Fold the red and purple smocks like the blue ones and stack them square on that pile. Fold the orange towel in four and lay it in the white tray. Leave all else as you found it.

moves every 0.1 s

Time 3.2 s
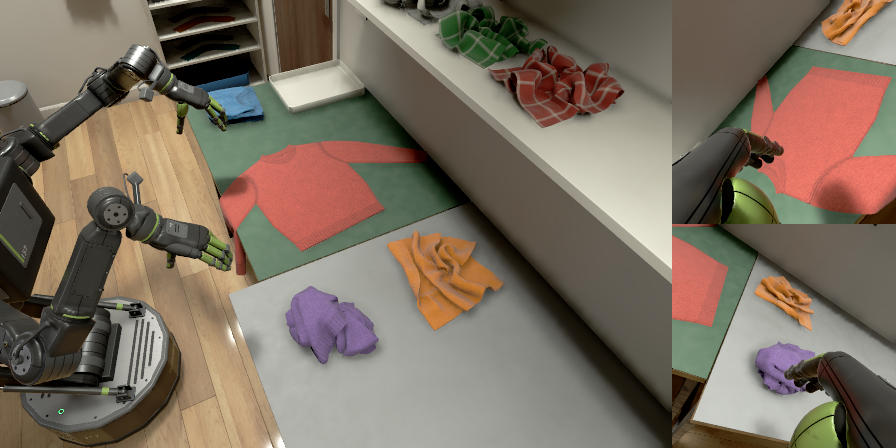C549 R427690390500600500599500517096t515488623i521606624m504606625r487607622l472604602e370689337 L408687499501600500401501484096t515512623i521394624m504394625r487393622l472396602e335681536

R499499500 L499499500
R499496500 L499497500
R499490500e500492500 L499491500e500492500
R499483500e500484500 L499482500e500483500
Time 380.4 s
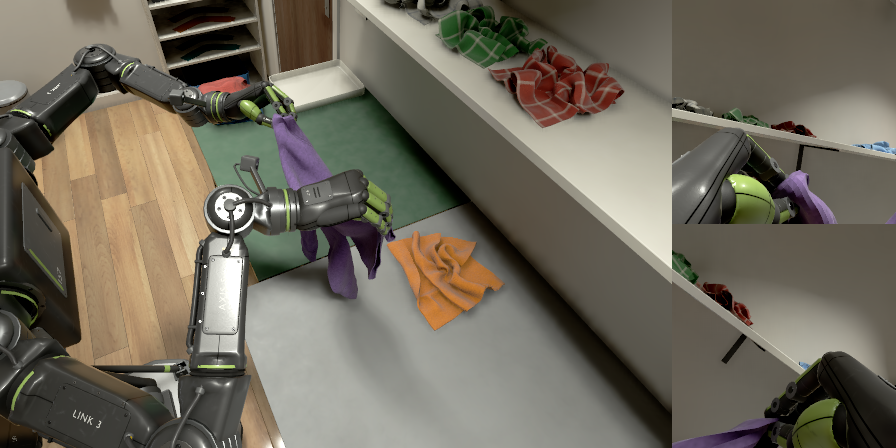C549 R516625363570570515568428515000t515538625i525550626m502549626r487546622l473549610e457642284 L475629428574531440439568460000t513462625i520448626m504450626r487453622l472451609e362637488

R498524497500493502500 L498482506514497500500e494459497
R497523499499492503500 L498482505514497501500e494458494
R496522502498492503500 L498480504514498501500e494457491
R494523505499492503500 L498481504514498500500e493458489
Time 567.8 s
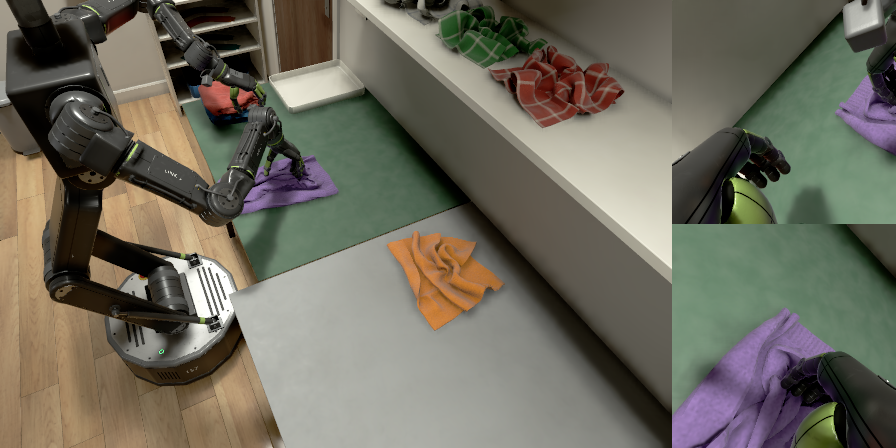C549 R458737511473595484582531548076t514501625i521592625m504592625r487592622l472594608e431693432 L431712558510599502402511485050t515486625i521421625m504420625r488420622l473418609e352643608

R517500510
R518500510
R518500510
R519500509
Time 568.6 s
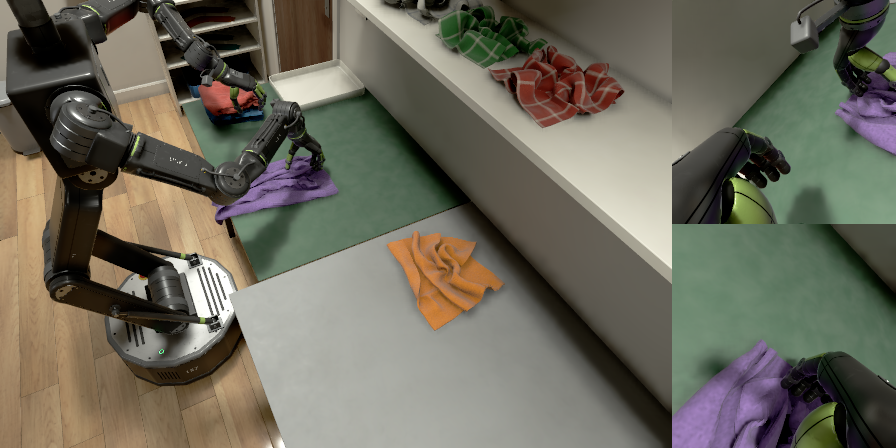C549 R473738519473595485582531548076t514501625i521592625m504592625r487592622l472594608e434688444 L431712558510599502402511485050t515486625i521421625m504420625r488420622l473418609e352643608

R504493501501499498500
R503487498502499496500e504495494
R502482497503498495500
R501480496504498494500
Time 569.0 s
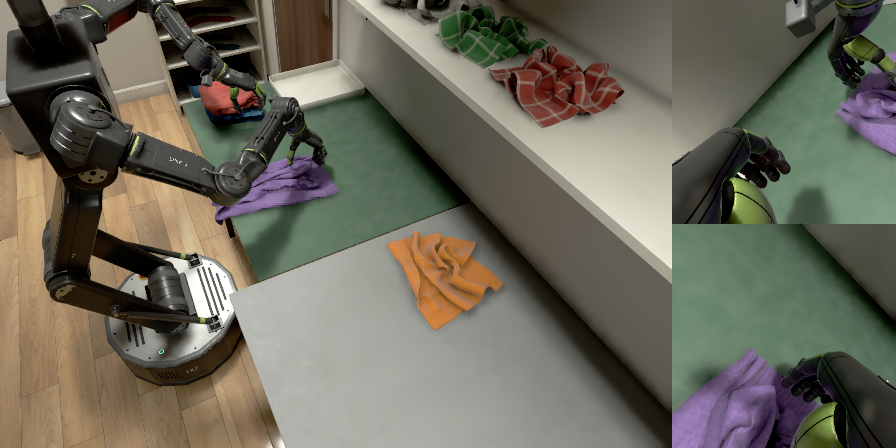C549 R475732519479597487583524551076t514501625i521592625m504592625r487592622l472594608e435686442 L431712558511599502402511485050t515486625i521421625m504420625r488420622l473418609e352643608

R500480496504498495500
R500484496503498496500
R500488497502498497500
hold
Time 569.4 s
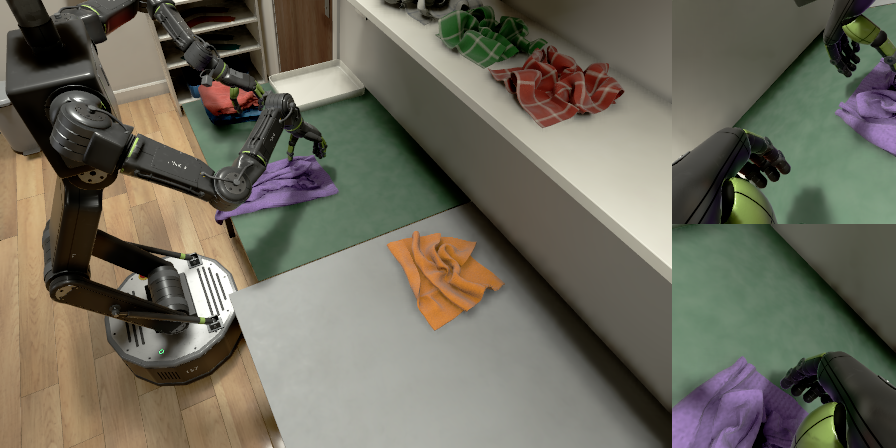C549 R475726518485599491582517554076t514501625i521592625m504592625r487592622l472594608e436685437 L431712558511599502402511485050t515486625i521421625m504420625r488420622l473418609e352643608

R499497499
hold
hold
R497495493501499498500t501503500i500495500m500495500r500496500l500496502
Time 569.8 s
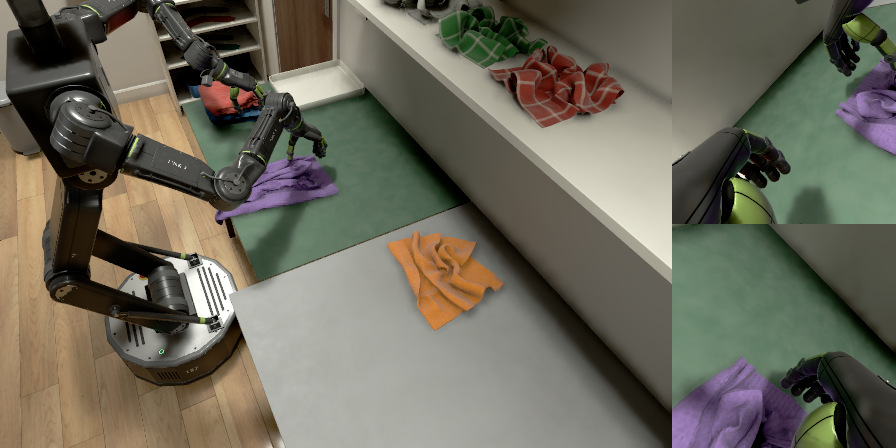C549 R475726518486599491582517554076t515501625i521592625m504592625r487592622l472594608e436685437 L431712558510599502402511485050t515486625i521421625m504420625r488420622l473418609e352643608

R494490485503499495500
R490485476505498493500t500503500i500495500m500495500r500496500
R488481471506496492500t500503500i500496500m500496500r500496500l500496500
R487479468506496491500t500503500r500496500l500497500
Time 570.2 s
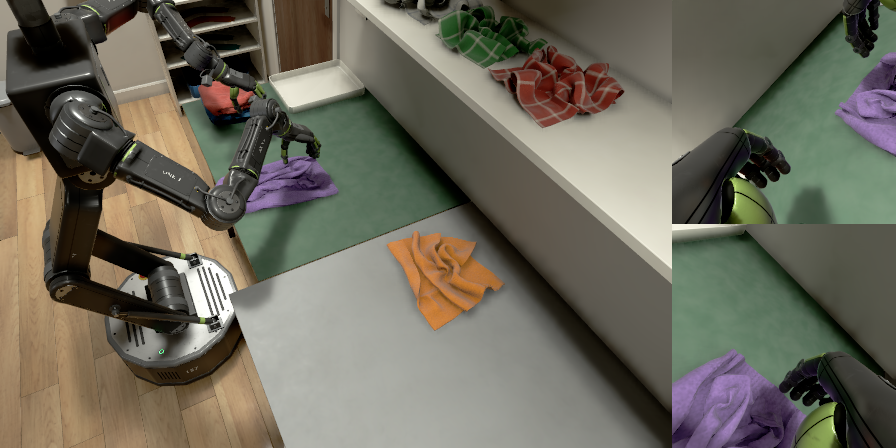C549 R471719508498600498581503558066t515505625i521585625m504586625r487587622l472587609e434687423 L431712558511599502402511485050t515486625i521421625m504420625r488420622l473418609e352643608

R487479469506496491500t500503500
R489482472506497493500t500504500
R491485476505497494500t500503500i500498500m500499500
R492489482504497496500t500511500i500493500m500496500
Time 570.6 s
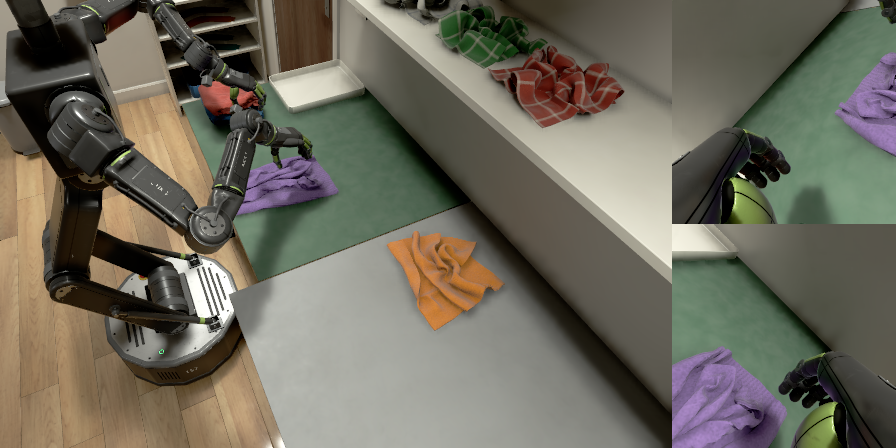C549 R467712496509599507578489562060t515509625i521583625m504584625r487585622l472587609e430685406 L431712558511599502402511485050t515486625i521421625m504420625r488420622l473418609e352643608

R494492488503498497500t500503500i500498500m500499500
R497495494t500499500i500502500m500501500
hold
hold
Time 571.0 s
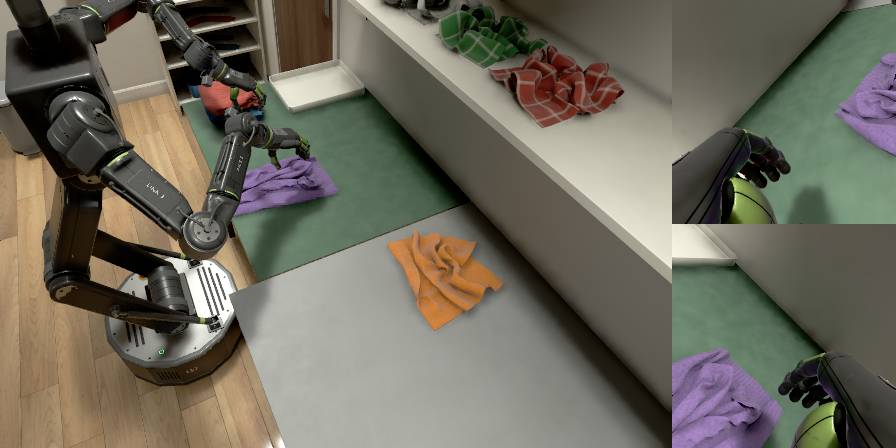C549 R466710494511599509577486562058t515510625i521584625m504584625r487585622l472587609e428684401 L431712558510599502402511485050t515486625i521421625m504420625r488420622l473418609e352643608

hold
B499500500
B493497500
B483492500
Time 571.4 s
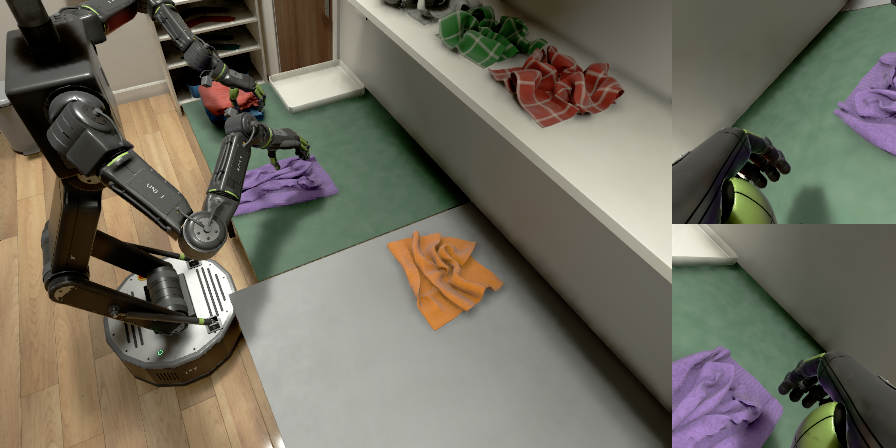C549 R465711494510599509577487563059t515510625i521584625m504584625r487585622l472587609e428684400 L430712557510599502402510485050t515486625i521421625m504420625r488420622l473418609e351643607

B471486500
B460480500
B452476501
B447474501
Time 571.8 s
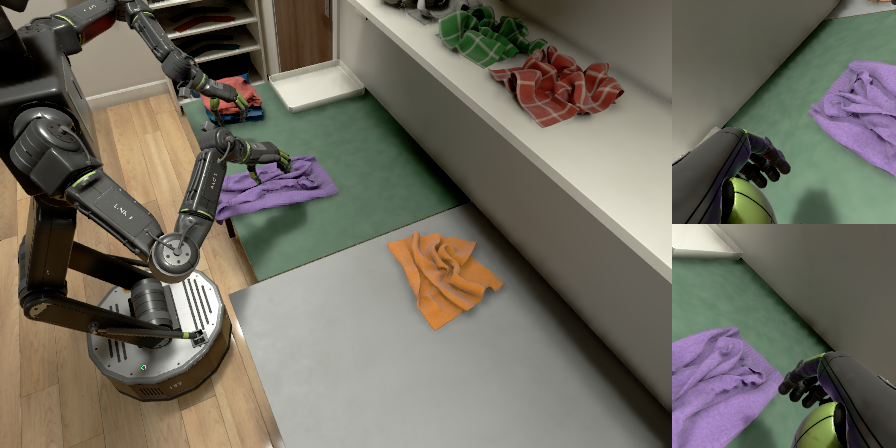C549 R451710477511599509577486563059t515510625i521584625m504584625r487585622l472587609e416684385 L416711540511599502402511485050t515486625i521421625m504420625r488420622l473418609e339643593

B446474501
B448475500
B452476500
B458479500
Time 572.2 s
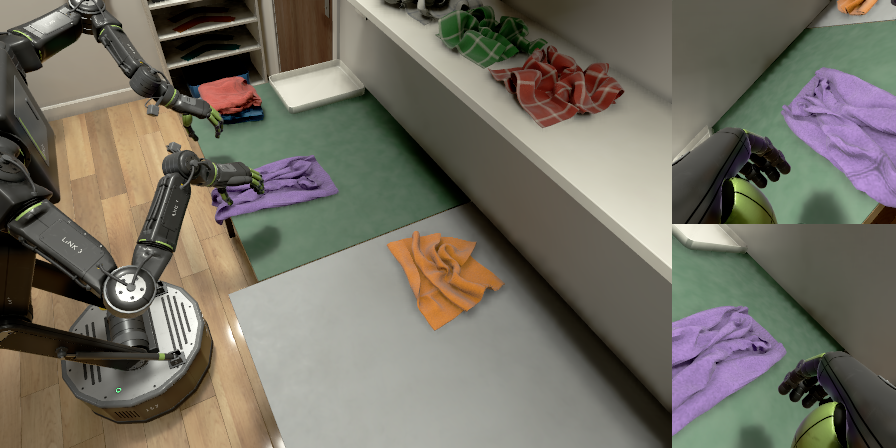C549 R436710457510599509577486563059t515510625i521584625m504584625r487585622l472587609e400684366 L401712521511599502402511484050t515486625i521421625m504420625r488420622l473418609e323643572

B468484501
B479490500
B491496500
hold
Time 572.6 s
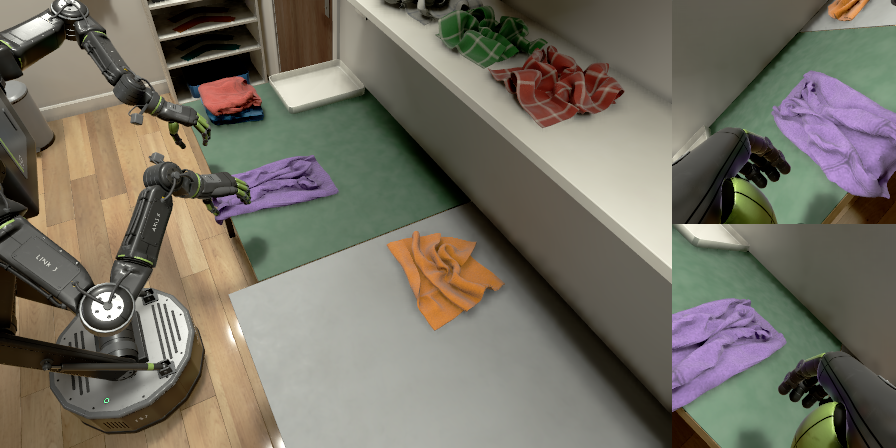C549 R430710450511599509577486563059t515510625i521584625m504584625r487585622l472587609e393684358 L395711513511599502402511484050t515486625i521421625m504420625r488420622l473418609e316643564

hold
hold
hold
R496497496
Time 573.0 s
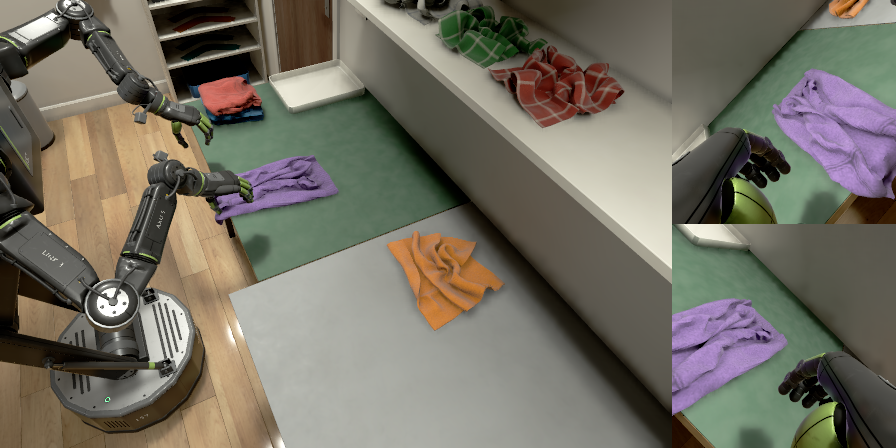C549 R431710451510599509577486563059t515510625i521584625m504584625r487585622l472587609e393684358 L396712515510599502402511484050t515486625i521421625m504420625r488420622l473418609e316643564

hold
hold
hold
hold
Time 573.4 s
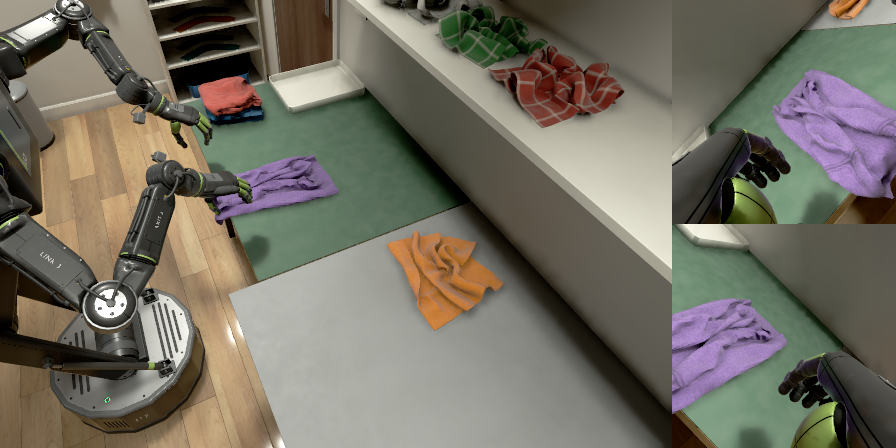C549 R431710451510599509577486563059t515510625i521584625m504584625r487585622l472587609e393684357 L396712514510599502402511484050t515486625i521421625m504420625r488420622l473418609e316643564

R495502500502499498500t500494500i500505500m500505500r500505500l500504500 L497501497500501497500t500505500i500495501m500496500r500495500l500495500
R489504499503498496500t500485500i500514500m500514500r500514500l500511497 L494504494501502494500t500517500i500483501m500484500r500483500l500486497
R483508499505497494500i500513500 L492507491501503491500t500518500i500482500m500482500r500483500l500485496
R480511501507496492500l500506497 L491510488501504489500r500487500
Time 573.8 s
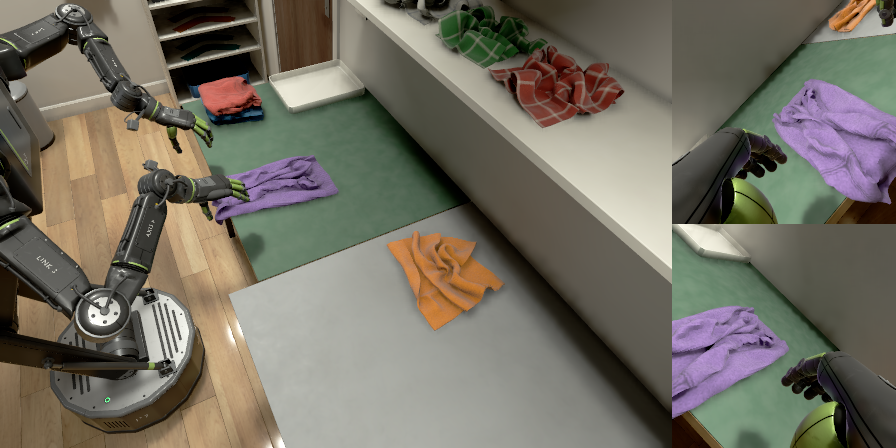C549 R426713451517597515573477564086t515496625i521597626m504597625r487598622l472597606e390686354 L394714512521598503403521488083t515502625i521404626m504404626r488404622l473404606e314647565

R480514502508496491500l500503499 L491512487501505488500l500495498
R480514503508496491500 L491513489501505487500
R480515504508496492500 L492514489501504487500
R481516504508496492500 L493515488501504487500
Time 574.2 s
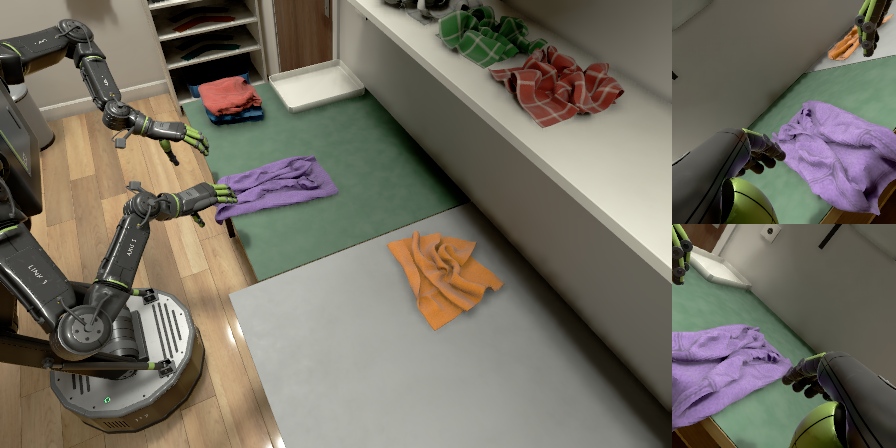C549 R418720453528592528565460565088t515495625i521598626m504598625r487599622l472599605e380691348 L391720507539592502408539495088t515505625i521402625m504402625r488401622l472401605e309658564

R482517505509496491500 L493515488501504487500e492523496
R483517506509496491500 L493516489500504487500
R484517506509496492500 L494517489500504487500
R484518507509496492500 L494518489500504488500
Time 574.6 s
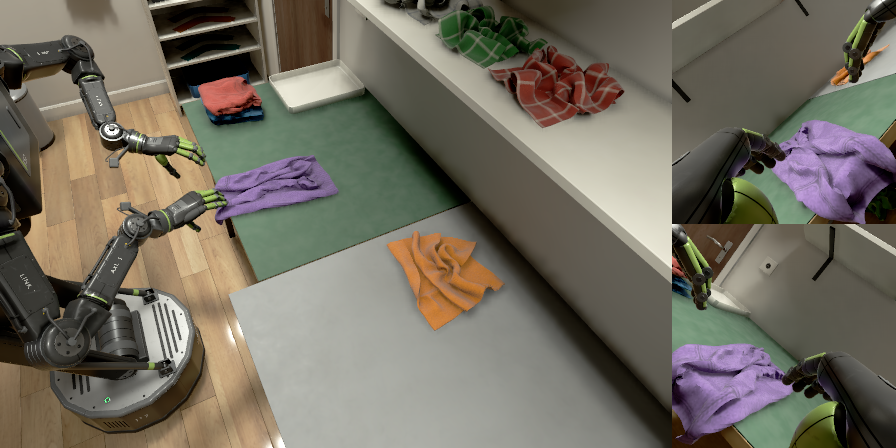C549 R411727457537583542555444562088t515495625i521598626m504598625r487599622l472599605e367699346 L389727502556583500417556500088t515505625i521402625m504402625r488401622l472401605e305669562

R484520508510496492500 L495519489500503487500
R484520509510496492500 L496520489500503487500e499524489
R484520510510496492500 L496520489500503488500e501522488
R486519511509496492500 L496520489500503488500e501522487
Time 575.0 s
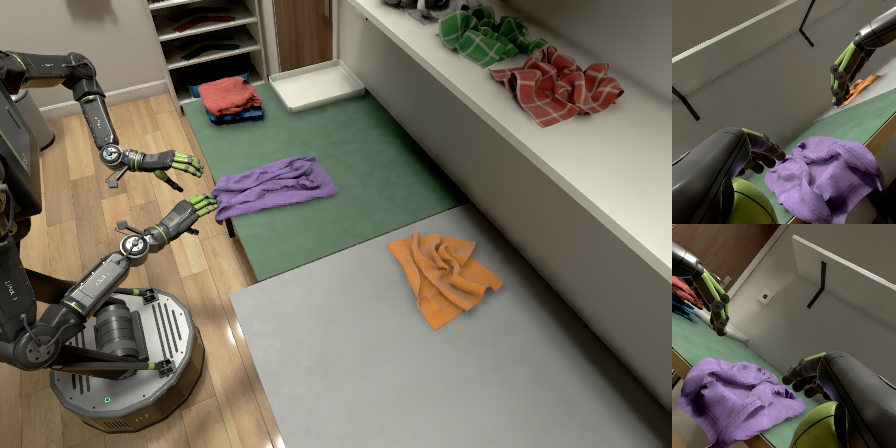C549 R405736462544570556544429555088t515495625i521598626m504598625r487599622l472599605e345710351 L388736497571571497429571503088t515504625i521402625m504402625r488401622l472401605e303680557

R487520510508496493500 L496520491499503489500e502521487
R488520509507496494500 L497518492499503490500e504519487
R490516507506497495500e452507553 L498514493500502492500
R493509505505498497500e473502537 L499510495500501495500
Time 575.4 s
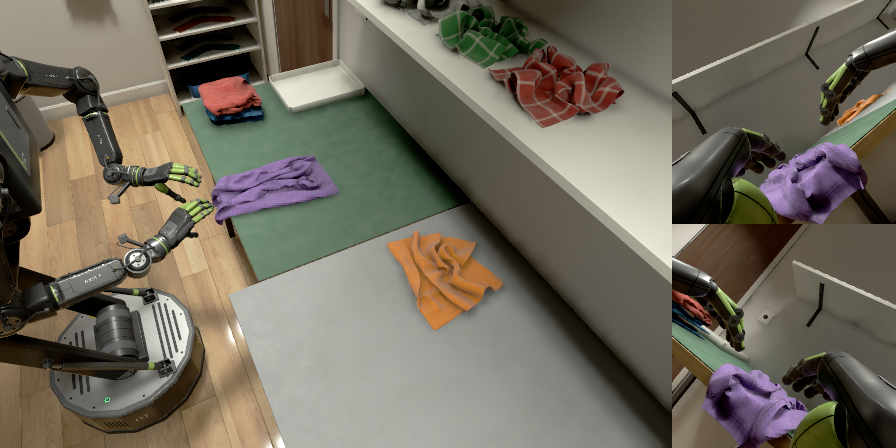C549 R401744466546561565535420550088t515495625i521598625m504598625r487599622l472599605e316717374 L387743494580560493440580505088t515505625i521402625m504402625r488401622l472401605e305688552

R497504503503499498500e489500518 L500506497500501497500
R499501501 L500501498500500499500
hold
L500499499
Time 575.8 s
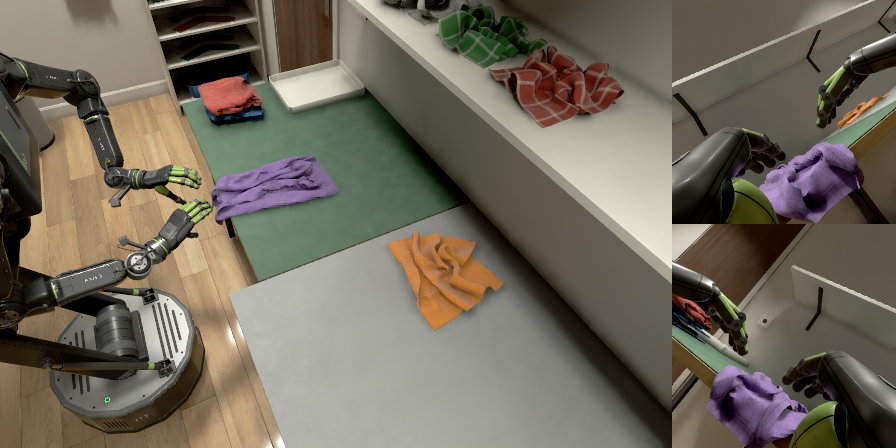C549 R400745466547559566533419549088t515495625i521598625m504598625r487599622l472599605e313717379 L387744493581559493441581505088t515505625i521402625m504402625r488401622l472401605e305690550

hold
hold
hold
R501499499
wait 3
